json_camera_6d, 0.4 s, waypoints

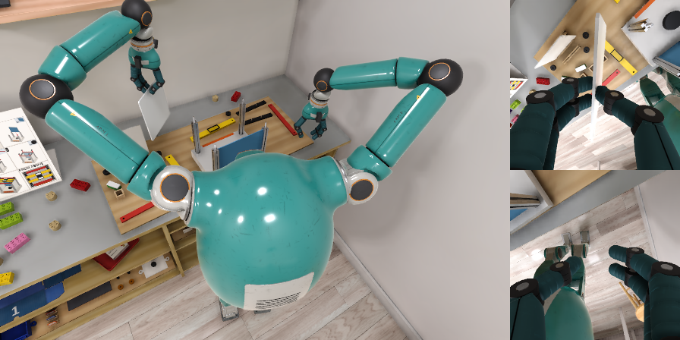R 196 -133 1062, -9 60 79, 99 -6 15, 31, tips 0 -25 145, 12 23 147, -12 23 147. L -332 -255 902, -16 59 79, 96 28 -2, 0, tips 0 7 145, 12 -7 146, -12 -7 146. Base. Camera 1001, 8 -60 -79
{"right": {"position": [0.196, -0.133, 1.062], "rotation": [-0.140, -0.794, 0.592, 0.986, -0.060, 0.152], "gripper": 0.031, "thumb": [0.000, -0.025, 0.145], "index": [0.012, 0.023, 0.147], "middle": [-0.012, 0.023, 0.147]}, "left": {"position": [-0.332, -0.255, 0.902], "rotation": [0.229, -0.761, 0.607, 0.961, 0.276, -0.016], "gripper": 0.000, "thumb": [0.000, 0.007, 0.145], "index": [0.012, -0.007, 0.146], "middle": [-0.012, -0.007, 0.146]}, "base": [0.000, 0.000, 0.000]}

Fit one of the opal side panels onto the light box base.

{"right": {"position": [0.196, -0.133, 1.062], "rotation": [-0.140, -0.794, 0.591, 0.986, -0.060, 0.153], "gripper": 0.030, "thumb": [0.000, -0.024, 0.145], "index": [0.012, 0.023, 0.146], "middle": [-0.012, 0.023, 0.146]}, "left": {"position": [-0.224, -0.264, 0.890], "rotation": [-0.285, -0.772, 0.568, 0.944, -0.122, 0.308], "gripper": 0.000, "thumb": [0.000, -0.012, 0.134], "index": [0.012, 0.007, 0.139], "middle": [-0.012, 0.009, 0.139]}, "base": [0.000, 0.000, 0.000]}
